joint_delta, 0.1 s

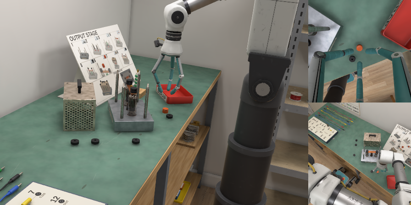R joints 53 82 -84 105 -104 62 -8, 354 -416 97, 0 0 -100, -82 -57 0, 36, tips 0 -24 200, 21 12 200, -21 12 200. Torso joints 541. Base. Camera 8 906 560, 27 -89 -36, -94 -32 9

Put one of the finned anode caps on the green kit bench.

R538537540548535573456498t500502500i499499500m501499500 B500500500
